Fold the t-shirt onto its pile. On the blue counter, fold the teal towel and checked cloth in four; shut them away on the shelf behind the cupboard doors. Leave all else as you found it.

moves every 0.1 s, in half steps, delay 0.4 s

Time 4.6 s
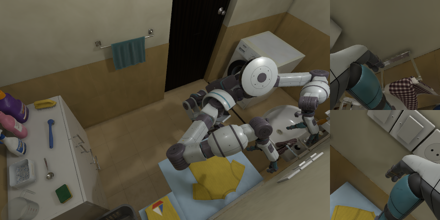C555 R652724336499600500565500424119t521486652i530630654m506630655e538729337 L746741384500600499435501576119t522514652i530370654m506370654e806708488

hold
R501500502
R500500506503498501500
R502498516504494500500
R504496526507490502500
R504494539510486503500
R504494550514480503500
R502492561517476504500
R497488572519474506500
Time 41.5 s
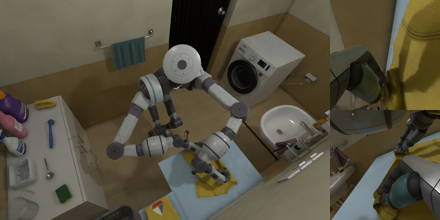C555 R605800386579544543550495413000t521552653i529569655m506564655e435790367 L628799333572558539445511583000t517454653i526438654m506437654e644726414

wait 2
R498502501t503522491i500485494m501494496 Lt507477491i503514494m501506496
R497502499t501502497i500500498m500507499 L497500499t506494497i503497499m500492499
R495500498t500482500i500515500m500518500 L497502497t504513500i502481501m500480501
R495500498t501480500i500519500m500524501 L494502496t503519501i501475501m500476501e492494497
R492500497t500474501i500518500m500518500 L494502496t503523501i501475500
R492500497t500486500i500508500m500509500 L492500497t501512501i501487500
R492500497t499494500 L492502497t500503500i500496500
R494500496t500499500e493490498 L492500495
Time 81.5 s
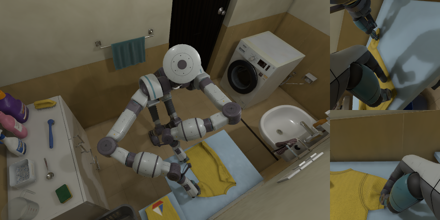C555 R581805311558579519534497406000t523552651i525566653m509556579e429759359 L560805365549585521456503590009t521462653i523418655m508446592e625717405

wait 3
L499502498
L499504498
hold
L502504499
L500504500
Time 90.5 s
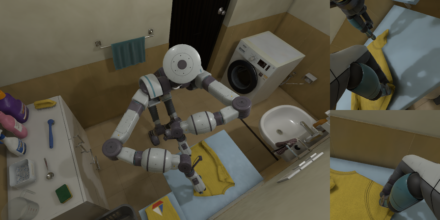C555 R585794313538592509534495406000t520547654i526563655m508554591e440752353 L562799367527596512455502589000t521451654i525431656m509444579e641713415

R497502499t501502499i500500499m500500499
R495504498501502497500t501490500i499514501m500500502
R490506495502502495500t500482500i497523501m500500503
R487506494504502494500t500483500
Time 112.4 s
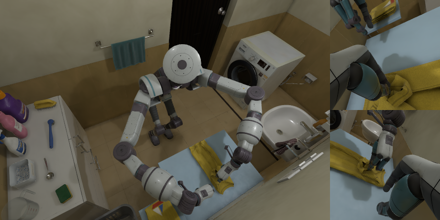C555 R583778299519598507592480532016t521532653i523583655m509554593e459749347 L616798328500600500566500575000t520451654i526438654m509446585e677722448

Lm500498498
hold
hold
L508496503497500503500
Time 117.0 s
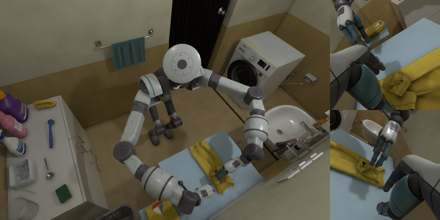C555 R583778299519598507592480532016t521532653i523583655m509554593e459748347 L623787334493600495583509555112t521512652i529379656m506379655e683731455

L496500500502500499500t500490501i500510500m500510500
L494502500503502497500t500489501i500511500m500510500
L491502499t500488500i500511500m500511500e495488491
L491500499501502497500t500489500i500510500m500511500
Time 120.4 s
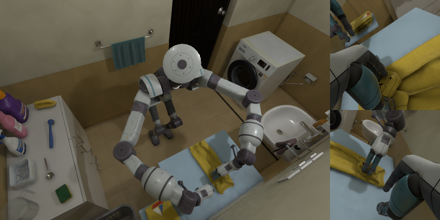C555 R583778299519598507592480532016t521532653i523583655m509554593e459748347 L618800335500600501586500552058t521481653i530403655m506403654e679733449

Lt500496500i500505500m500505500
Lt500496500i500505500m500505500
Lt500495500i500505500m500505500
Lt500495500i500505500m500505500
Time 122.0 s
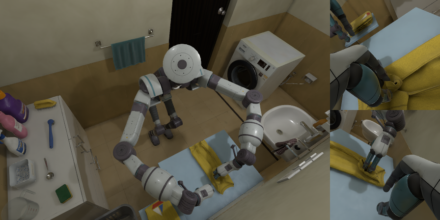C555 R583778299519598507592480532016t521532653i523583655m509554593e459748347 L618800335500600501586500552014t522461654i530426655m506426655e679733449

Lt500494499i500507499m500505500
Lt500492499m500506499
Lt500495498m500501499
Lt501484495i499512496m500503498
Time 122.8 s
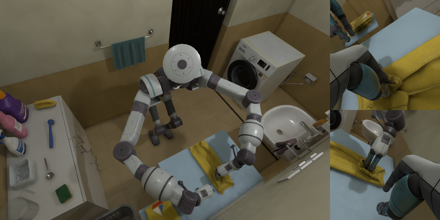C555 R583778299519598507592480532016t521532653i523583655m509554593e459748347 L618800335500600501586500552000t521453655i530434656m506437654e679733449

hold
Lt505471488
hold
hold
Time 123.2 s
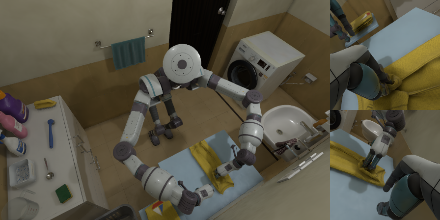C555 R583778299519598507592480532016t521532653i523583655m509554593e459748347 L618800335500600501586500552000t520450654i533435656m506441652e679733449

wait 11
L503494501497502503500
L507488502493502509500
L512480504489500517500
L515476505489500521500e522526536
L517478504486500525500e523534538
L517484504484500525500
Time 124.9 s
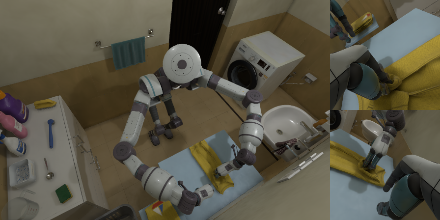C555 R582778299519598507592480532016t521532653i523583655m509554593e459748347 L618799334498600499586502551000t519449653i532434656m507440653e679733449

L517496506485500527500
L517504506485500527500
L517510506485500529500
L517510506485500529500e508562531
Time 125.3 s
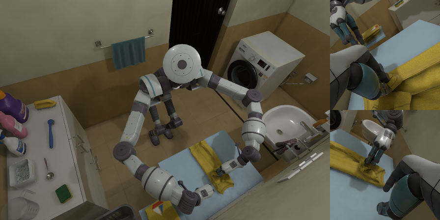C555 R583778299519598507592480532016t521532653i523583655m509554593e459749347 L621795335484598490585519550000t519449653i532434656m507440653e684738456

L517510506485500527500e504564533
L515510505485500527500e498576529
L515512505485500527500e491590527
L515510505486500525500e488588524
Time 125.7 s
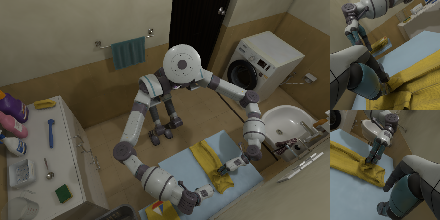C555 R583778299519598507592480532016t521532653i523583655m509554593e459749347 L624795336465592479579540546000t519449653i532434656m507440653e687751464

L512508504488500519500e486572518
L508506503492500514500e487554511
L503504501497500508500
hold
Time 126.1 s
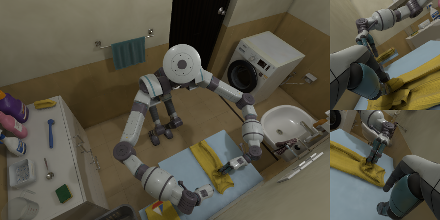C555 R583778299519598507593480532016t521532653i523583655m509554593e459749347 L627796337449581470570559541000t519449653i532434656m507440653e687766470

hold
hold
hold
hold
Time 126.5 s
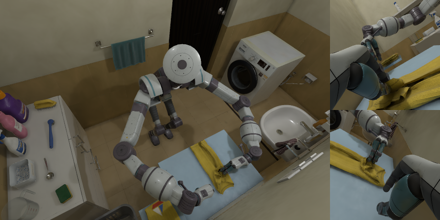C555 R583778299519598507593480532016t521532653i523583655m509554593e459749347 L628797337443575466564566538000t519449653i532434656m507440653e685777473

L498500501
L497500499
L497500499
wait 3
L500504500
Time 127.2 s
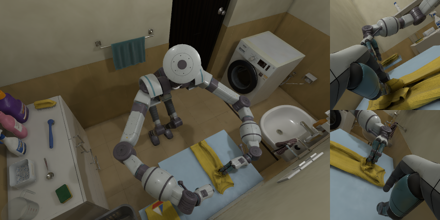C555 R583778299519598507592480532016t521532653i523583655m509554593e459749347 L628797337443575466564566538000t519449653i532434656m507440653e684777473

L498510501e496514500
L497514499501500497500e491520499
L497516499e490520497
L497512499501500497500
L498514501
L498508501502500499500
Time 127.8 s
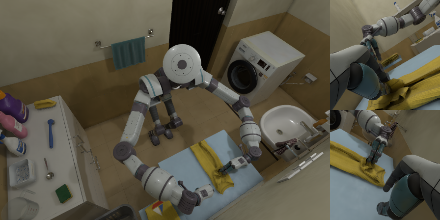C555 R583778299519598507592480532016t521532653i523583655m509554593e459749347 L627798337443575466564566538000t519449653i532434656m507440653e684778473

hold
hold
L502498499501500497500t505472488m500504497
L502496499502500495500t504482493i497515494m500498499
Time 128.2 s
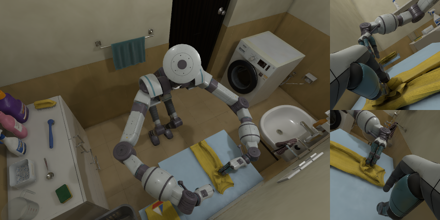C555 R583778299519598507593480532016t521532653i523583655m509554593e459749347 L627801337444576467565565539000t519449653i532434656m507440653e683781472

L502494499503500492500t503501498i498496499m499488502
L503496501503500492500t502514500i498487499m500482503
L503494501502500495500t503517501i499485499m500486502
L503496501502500495500t502518501i499486499m500489501
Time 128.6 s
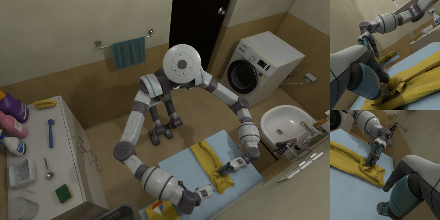C555 R583778299519598507593480532016t521532653i523583655m509554593e459749347 L627801337445577467566564539000t519449653i532434656m506440653e683781472

Lt500508500i500495499m500495500
Lt500502500
Li500502500
hold
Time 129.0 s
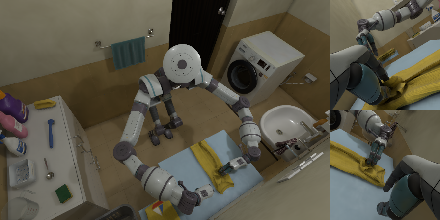C555 R583778299519598507592480532016t521532653i523583655m509554593e459749347 L627800337448580469569560541013t521458653i530424655m506424655e684778472

hold
hold
L505488502503500497500
L512476504504500494500
L523464504505498492500
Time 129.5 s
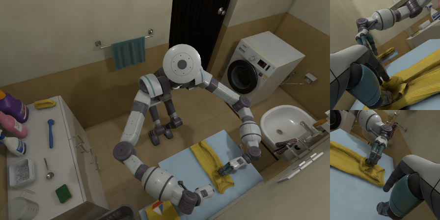C555 R583778299519598507592480532016t521532653i523583655m509554593e459749347 L628800337450581470570559541025t521465653i530419654m506419655e684777472

L532462505507498491500
L541458501508498488500e515448499
L549462501510498486500e513444495
L557464498509496484500e511446494
L559468497509496484500
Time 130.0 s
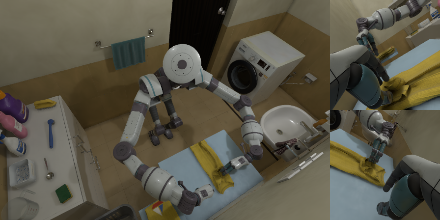C555 R583778299519598507592480532016t521532653i523583655m509554593e459749347 L630796338453583471571555543025t521465653i530420654m506419655e685773472

L556474496510496486500
L550478496508496488500
L542482497507496489500
L532486499505498492500
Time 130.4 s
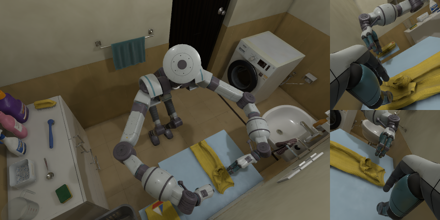C555 R583778299519598507592480532016t521532653i523583655m509554593e459749347 L640788338461589476575546547025t521465653i530420654m506419655e688763471

L516492498
L506498498501500497500
hold
hold
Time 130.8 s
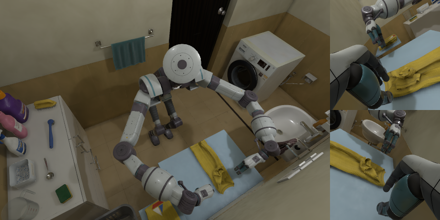C555 R583778299519598507593480532016t521532653i523583655m509554593e459749347 L651784338470593480577536552025t521465653i530420654m506419655e688756469

R500498500 L498498501
R500488500e507522502 L498488501e492522497
R501472502e519540506 L498472501e481542488
R501458502e529540508 L499458498e470546482
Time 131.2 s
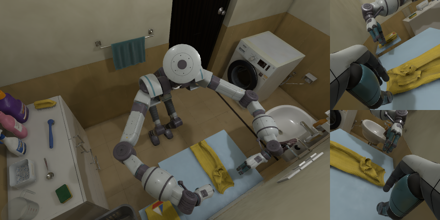C555 R583778299519598507593480532016t521532653i523583655m509554593e459749347 L653783338472594481578534552025t521465653i530420654m506419655e688755468

R502446499498500501500e536526510 L499444498e466532477
R500450500e533510509 L498448501e469514480
R501456502e527498509 L498456501499500498500e473500485
R503460501500500500500e525490510 L499460498e475492486
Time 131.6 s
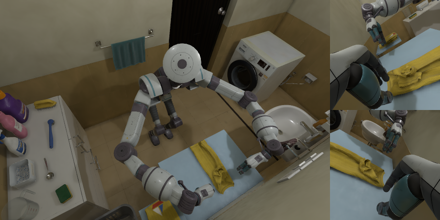C555 R582775299519598507592480532016t521532653i523583655m509554593e460752347 L653780338472594481578534553025t521465653i530420654m506419655e687759467

R502458499e525488510 L499458498e475490484
R502458499e527486509 L499458498e475488484
R500460500e527486509 L499460498e472488483
R503464501e530488510 L500462500e470490482
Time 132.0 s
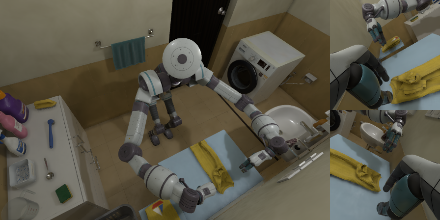C555 R582765299519598506592480532016t521532653i523583655m509554593e467755349 L653770338472594481578534553025t521465653i530420654m506419655e680762463

R500474500501500502500e528492513 L498474501e468494484
R500492500e528508513 Le471506485
Re520514507 L499502498
R502506499 L499506498503500501500
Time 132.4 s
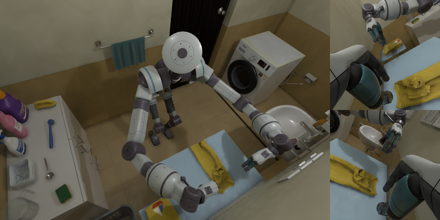C555 R583756299520598506592479532016t521532653i523583655m509554593e472753351 L653761338472594481578534553025t521465653i530420654m506419655e675760460

hold
hold
hold
Lt500503501i500495502m500502498
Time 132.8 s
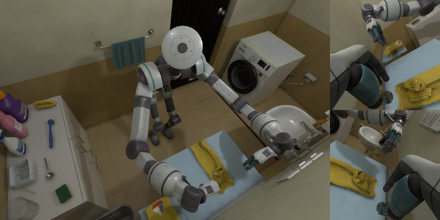C555 R582753299519598507593480532016t521532653i523583655m509554593e477754353 L653758338472594481578534553025t521465653i530420654m506419655e670761457

Lt499516502i498480503m500515487
Lt500531502i495468502m501526465
Lt501537499i494459497m502522454
Lt501534496i494472496m502510459
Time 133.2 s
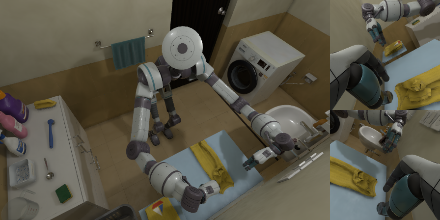C555 R582753299519598507593480532016t521532653i523583655m509554593e477754353 L653758338472594482578534553025t521465653i530420654m506419655e670760457

Lt500522496i496482496m501503475
Lm501502489
Lm500501493
Lm500499495
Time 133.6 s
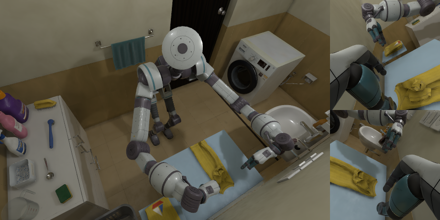C555 R583753299519598507593480532016t521532653i523583655m509554593e477753353 L653758338472594482578534553055t521492656i525388657m507444622e670760457

hold
R501500502 Lt501498501i500502501
R497502510497498499500 L495502508497502497500t500495501i499505501
R495506521495498498500 L487504518496502495500t500492501i500508501
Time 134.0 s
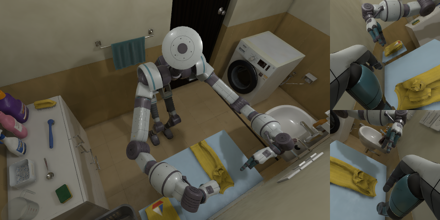C555 R583753299519598507593480532016t521532653i523583655m509554593e477753353 L653758338472594482578534553084t521514652i522372653m509447597e670760457

R494512534493496498500 L481508529493502494500t500490501i500510501
R492514546490494497500 L474508538492504490500t500488501i500510500
R490518553488492496500 L470514546491504488500i500510500
R489520556485492495500 L468514546489504489500i500510500
